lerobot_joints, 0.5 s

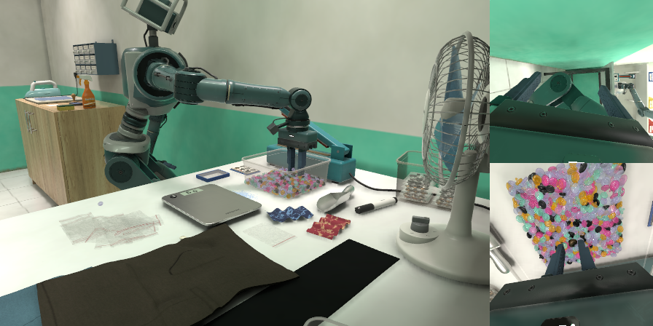R joints 73 77 -79 72 -92 83 145, 434 -568 793, 0 0 -100, -50 86 0, 26. L joints -10 46 -102 45 64 95 58, 78 343 513, 80 -57 -18, -8 -41 91, 110. Torso joints 286. Base. Camera 86 -1528 1103, 19 94 -27, 98 -20 -1
{"right_j1.pos": 72.5, "right_j2.pos": 76.5, "right_j3.pos": -78.9, "right_j4.pos": 72.5, "right_j5.pos": -92.0, "right_j6.pos": 83.1, "right_j7.pos": 145.5, "right_grip.pos": 24, "left_j1.pos": -10.0, "left_j2.pos": 45.7, "left_j3.pos": -102.4, "left_j4.pos": 45.3, "left_j5.pos": 63.7, "left_j6.pos": 95.5, "left_j7.pos": 57.8, "left_grip.pos": 100, "t1.pos": 286.3, "forward.pos": 0.0, "left.pos": 0.0, "turn_left.pos": 0.0}

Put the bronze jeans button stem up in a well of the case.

{"right_j1.pos": 72.8, "right_j2.pos": 76.6, "right_j3.pos": -78.7, "right_j4.pos": 72.6, "right_j5.pos": -92.0, "right_j6.pos": 83.5, "right_j7.pos": 145.5, "right_grip.pos": 24, "left_j1.pos": -10.0, "left_j2.pos": 45.7, "left_j3.pos": -102.4, "left_j4.pos": 45.4, "left_j5.pos": 63.7, "left_j6.pos": 95.5, "left_j7.pos": 57.7, "left_grip.pos": 100, "t1.pos": 286.3, "forward.pos": 0.0, "left.pos": 0.0, "turn_left.pos": 0.0}
